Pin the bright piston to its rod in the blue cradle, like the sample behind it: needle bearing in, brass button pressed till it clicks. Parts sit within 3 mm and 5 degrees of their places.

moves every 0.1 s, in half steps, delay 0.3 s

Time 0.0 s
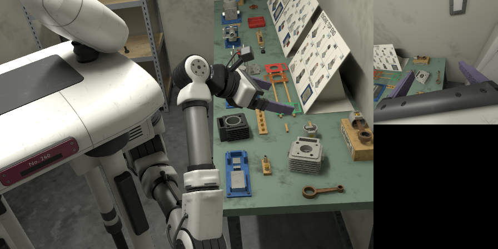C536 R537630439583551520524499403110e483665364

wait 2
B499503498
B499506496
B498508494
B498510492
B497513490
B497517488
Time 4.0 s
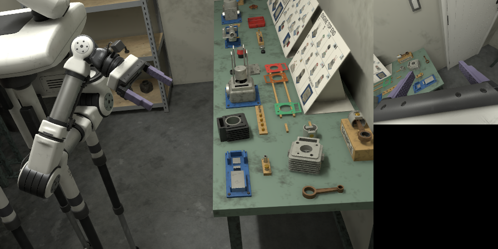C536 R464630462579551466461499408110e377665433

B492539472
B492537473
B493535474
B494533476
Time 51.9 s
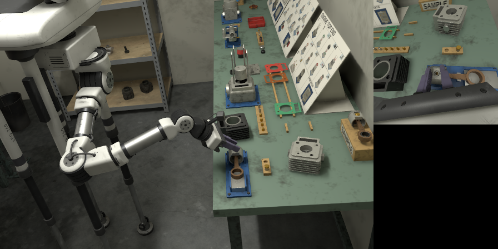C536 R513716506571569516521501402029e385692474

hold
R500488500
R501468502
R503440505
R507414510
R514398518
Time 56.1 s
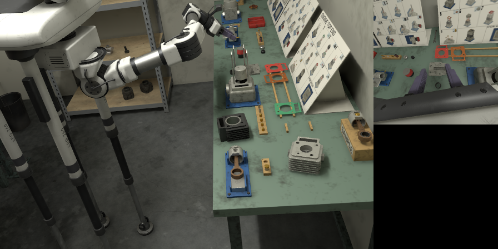C536 R527686666575565516520500402046e481645566

R498606501
R500590500
R500568500
R500540500
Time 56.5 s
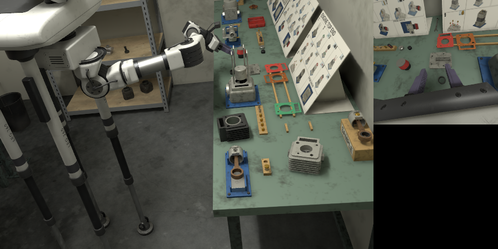C536 R525707671575564515520500402046e482656572

R500516500
hold
hold
hold
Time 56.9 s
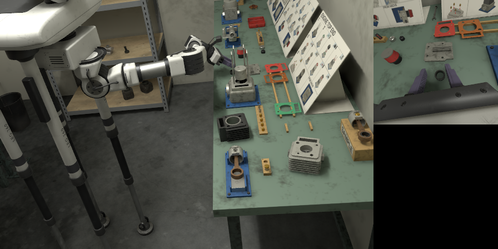C536 R525722671575564515520500402046e482664573

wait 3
R503516496
R505532493
R503536494
R503526496
R500516500
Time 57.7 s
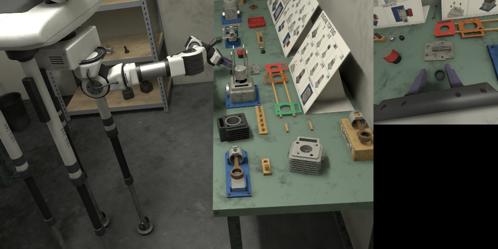C536 R525723671575564516520500402046e482665573

hold
hold
hold
R500500500500500500460
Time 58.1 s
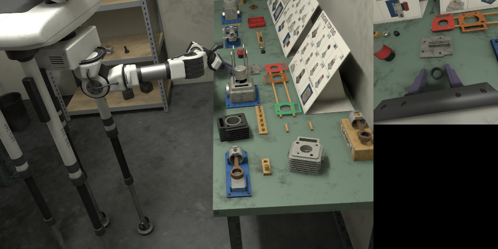C536 R525729670575564516520500402046e482668573

R500500500500500500460
R500500500500500500460
hold
R500500500500500500460
R500500500500500500471
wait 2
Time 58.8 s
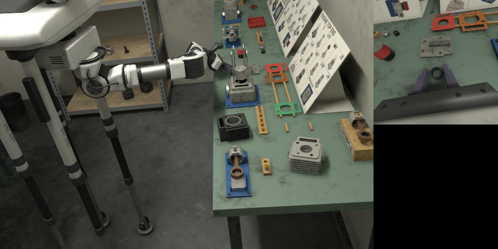C536 R525730670575564516520500402029e482669573

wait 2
R500476500
R500450500
R500422500e503454489
R499404498e501442493
R499390498
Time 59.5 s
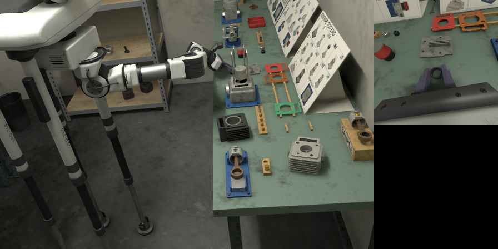C536 R525729670575564516520500402028e482668573

R503386496
R509386486
R516392474
R525400457
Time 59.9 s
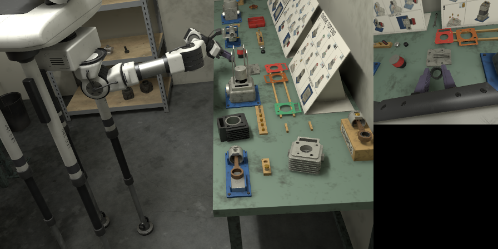C536 R525710670575564516520500402028e482657571

R531408443
R537420428
R541432419500502500500
R541442411500504500500
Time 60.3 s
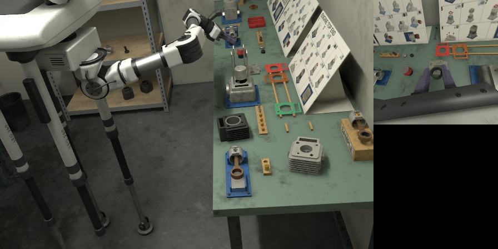C536 R528687665575564515520500402028e481646565

R540450404500506500500
R539458398500506500500
R538466396500506500500
R534474394500508500500
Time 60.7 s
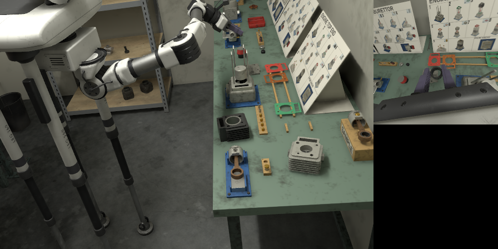C536 R537672648575564515519500402028e479639550

R530478389500510500500
R524482388500510500500e471490423
R521486385500512500500
R516492385500512500500
